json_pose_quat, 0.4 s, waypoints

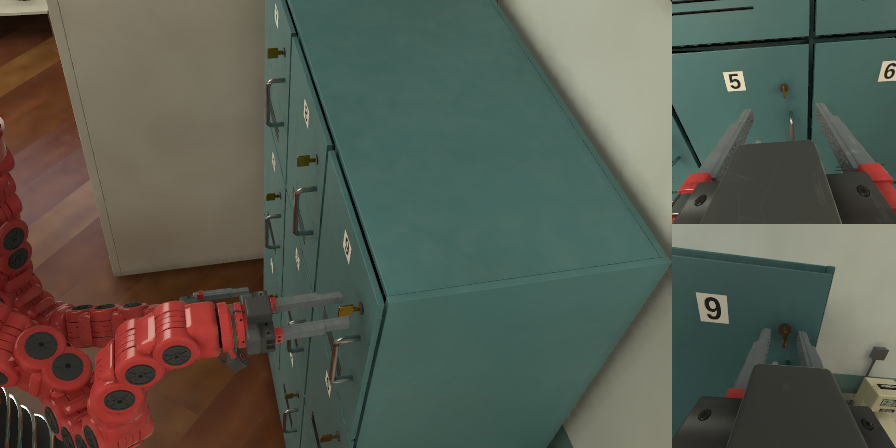R 701 -371 1511, 100 0 1, 0 -100 1, 34. L 608 -51 1090, 100 0 0, 0 -100 3, 80. Camera 498 -947 2375, 20 64 -74, 97 -22 8
{"right": {"position": [0.701, -0.371, 1.511], "rotation": [0.006, 0.705, 0.005, 0.709], "gripper": 0.034}, "left": {"position": [0.608, -0.051, 1.090], "rotation": [0.011, 0.708, 0.008, 0.706], "gripper": 0.080}}

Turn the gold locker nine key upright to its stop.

{"right": {"position": [0.618, -0.372, 1.510], "rotation": [0.004, 0.706, 0.004, 0.708], "gripper": 0.080}, "left": {"position": [0.608, -0.052, 1.091], "rotation": [0.009, 0.708, 0.007, 0.706]}}
